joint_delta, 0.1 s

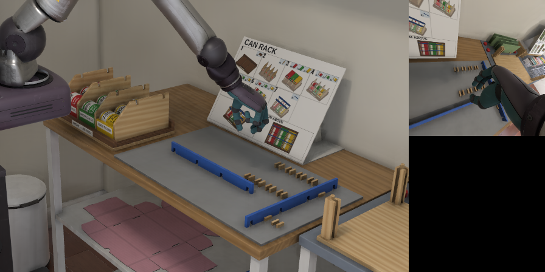R joints 42 43 1 97 44 8 -41, 517 -334 986, 3 13 -99, 78 -63 -6, 20, tips 15 29 124, 24 64 125, 6 64 125, -10 40 66, -21 39 60. Torso joints 794. Base. Camera -618 -1531 1662, 59 71 -39, 78 -63 4

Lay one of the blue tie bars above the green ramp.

R280558211432453585829501t500500500i500500500m500500500r500500500l500500501 B500500500
